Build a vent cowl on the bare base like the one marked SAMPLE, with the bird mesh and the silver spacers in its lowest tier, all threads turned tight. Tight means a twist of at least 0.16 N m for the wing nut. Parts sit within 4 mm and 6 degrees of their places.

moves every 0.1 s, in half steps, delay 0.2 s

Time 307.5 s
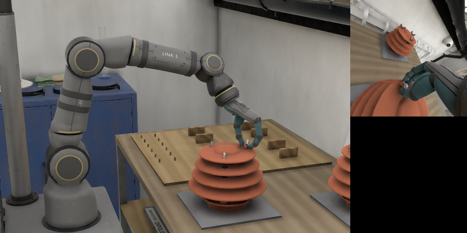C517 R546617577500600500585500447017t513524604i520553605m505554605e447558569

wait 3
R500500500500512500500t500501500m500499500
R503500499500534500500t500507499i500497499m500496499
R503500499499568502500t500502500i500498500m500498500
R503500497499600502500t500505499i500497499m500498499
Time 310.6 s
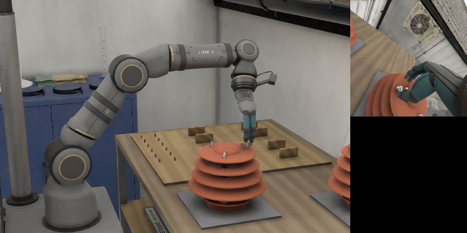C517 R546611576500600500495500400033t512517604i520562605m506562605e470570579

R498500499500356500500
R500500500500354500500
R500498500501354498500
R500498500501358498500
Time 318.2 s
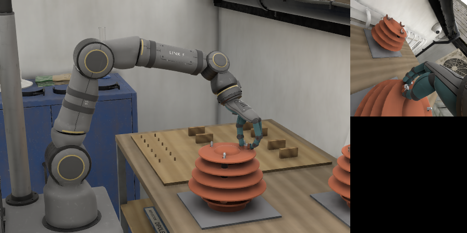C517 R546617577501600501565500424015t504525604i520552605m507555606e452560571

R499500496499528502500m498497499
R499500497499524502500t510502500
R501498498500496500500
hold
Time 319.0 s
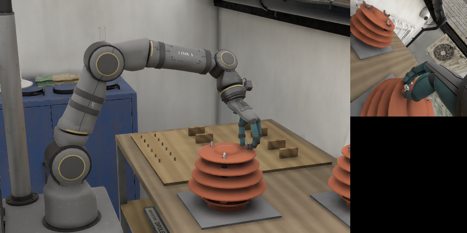C517 R547617577502600500547500412016t503525603i520552605m507554606e457562574

R500500500500490500500t509500501i500503501m499500500
R500500500500480500500t508495501i500507501m499505500
R501498498500470500500t508492501i500509501m500508500
R501492498500468500500t509491501i500507500m499508500
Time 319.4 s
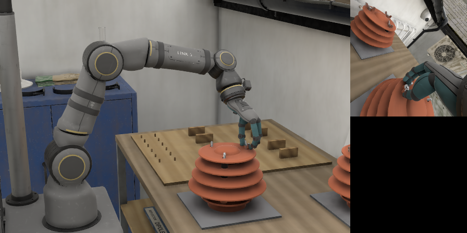C517 R547617577502600500550499413017t503524604i520554605m507555606e457562574

R500476500500476500500t510492500m499506499
R501458503t508495500m499502500
R501442504500492500500t504499500
R500438513500490500500t499501500m500499500
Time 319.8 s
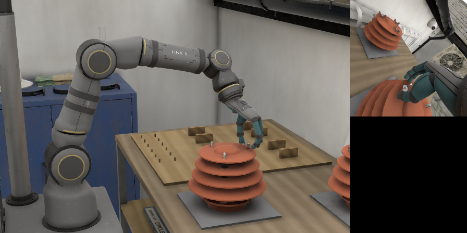C517 R546615577502600501562499422035t513515604i520562606m506563605e453560572

R496452530500480500500t498502500
R493472553500468500500
R490490570499458502500t499501500
R488500582499450502500
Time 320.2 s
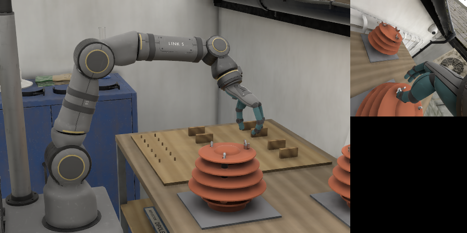C517 R546607580502600501567499426034t514515604i520562606m505563605e452560571

R488504589500446500500
R487510591500444500500
R487516591500444500500
R489522591500444500500
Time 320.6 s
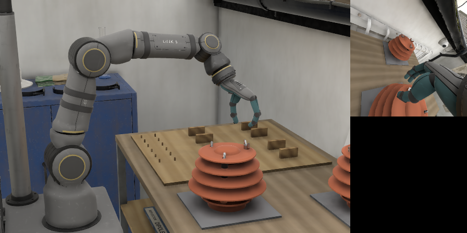C517 R544606592501600500584499446034t513516604i520562606m505563605e449559572

R489528593500444500500
R489534593502446501500
R487538591500446500500
R487542591500446500500
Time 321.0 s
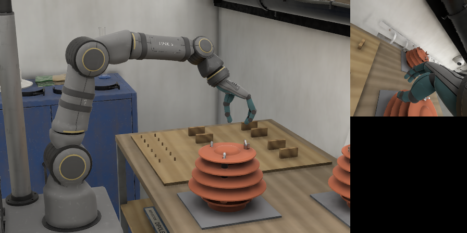C517 R543610606501600500596499474034t513516604i520562606m505563605e448559572

R487544591500444500500
R487546591500444500500
R487546591502444501500
R487544591502444501500
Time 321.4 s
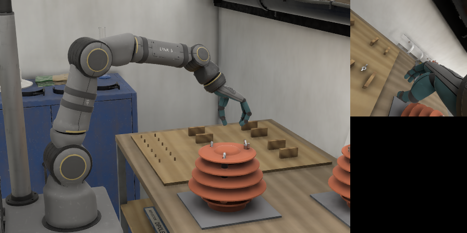C517 R541616621500600500600500503034t513516604i520562606m505563605e449559574

R489544591502444501500
R490544589500444500500
R487544591500444500500
R487544591500444500500
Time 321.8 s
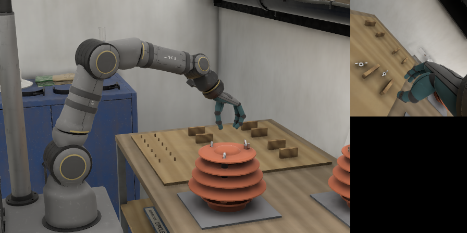C517 R538624637500600500593500536034t513516604i520562606m505563605e455562577

R487544591500446500500
R490544589500446500500
R488544589502446501500
R489544585502448501500
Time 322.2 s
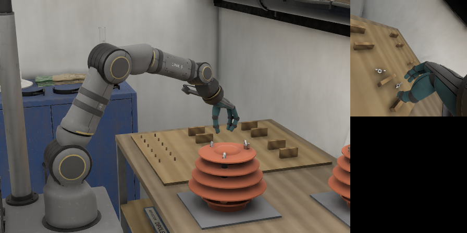C517 R537630649500600499581500559034t513516604i520562606m505563605e460565579

R491548573502456501500
R492550556500464500500
R495550536
R498546518500488500500
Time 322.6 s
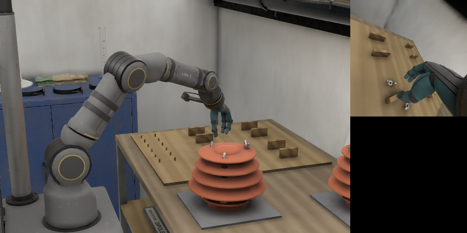C517 R535638662500600500562501578034t513516604i520562606m505563605e469571583

R498532508
hold
hold
R501500498
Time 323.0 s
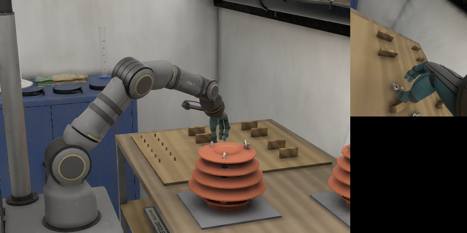C517 R534644666500600499556501583034t513516604i520562606m505563605e473575585

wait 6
R501498496
hold
hold
hold
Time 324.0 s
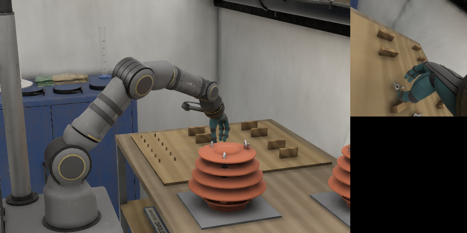C517 R534645666500600499556501583034t513516604i520562606m505563605e474575585

R501500498500492500500i500499500
R500500500500460500500t500505500i500494500m500495500
R500502500500428500500
R502516501502430501500i500494500m500495500
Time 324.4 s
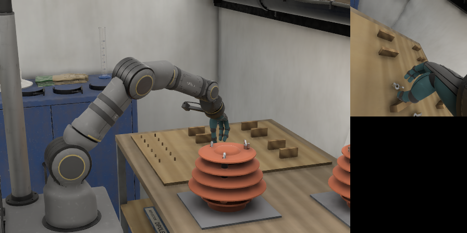C517 R534645666500600499555501584033t513516604i520562606m505563605e474575585

R502532501504452501500t500504500i500494500m500495500
R499544502t499504500i500494500m500495500
R499546502t499504500i500494500m500495500
R500534500t500504500i500494500m500495500
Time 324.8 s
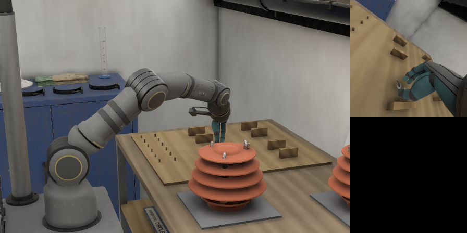C517 R534648666500600500525501597021t513521604i520554606m505556605e482582581

Rt500504500i500494500m500495500
R501506498t500505500i500499500m500495500
Rt500500499m500495500
Rt500499500i500501499m500497500
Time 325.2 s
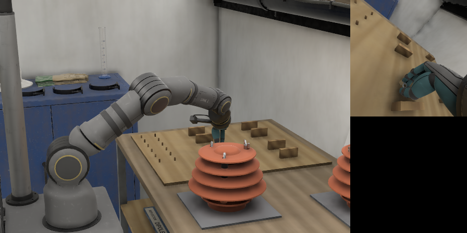C517 R534653666500600500523500597011t513525605i520548606m505550605e484585581

Rt501507498i499494498m500498498
Rt501513497i499492498m500497498
Rt501510498i499494499m500499499
Rt501509498m500497499
